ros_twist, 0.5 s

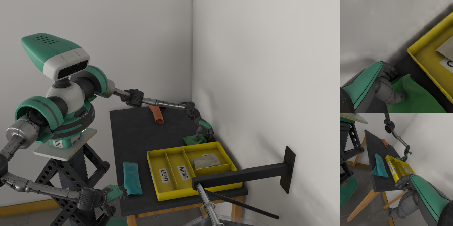R 381 -295 145, 3 26 -97, 14 96 26, 68, tips 15 5 125, 21 88 125, 4 89 126, -13 89 122, -27 89 109. L 579 468 26, -10 -5 -99, -88 -47 11, 54, tips 15 -12 125, 21 -81 126, 4 -82 126, -13 -81 122, -27 -84 109. Base. Camera 923 -1144 1069, -29 84 -47, 95 31 -3

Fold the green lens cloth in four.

right_twist: {linear: {x: 0.000, y: 0.000, z: 0.000}, angular: {x: 0.00, y: 0.00, z: 0.00}}
right_gripper: {position: 0.068}
right_thumb: {thumb_x: 0.000, thumb_y: 0.000, thumb_z: 0.000}
right_index: {index_x: 0.000, index_y: 0.000, index_z: 0.000}
right_middle: {middle_x: 0.000, middle_y: 0.000, middle_z: 0.000}
right_ring: {ring_x: 0.000, ring_y: 0.000, ring_z: 0.000}
right_little: {little_x: 0.000, little_y: 0.000, little_z: 0.000}
left_twist: {linear: {x: -0.001, y: -0.001, z: -0.009}, angular: {x: 0.00, y: 0.00, z: 0.00}}
left_gripper: {position: 0.054}
left_thumb: {thumb_x: 0.000, thumb_y: 0.000, thumb_z: 0.000}
left_index: {index_x: 0.000, index_y: 0.000, index_z: 0.000}
left_middle: {middle_x: 0.000, middle_y: 0.000, middle_z: 0.000}
left_ring: {ring_x: 0.000, ring_y: 0.000, ring_z: 0.000}
left_little: {little_x: 0.000, little_y: 0.000, little_z: 0.000}
cmd_vel: {linear: {x: 0.000, y: 0.000}, angular: {z: 0.000}}
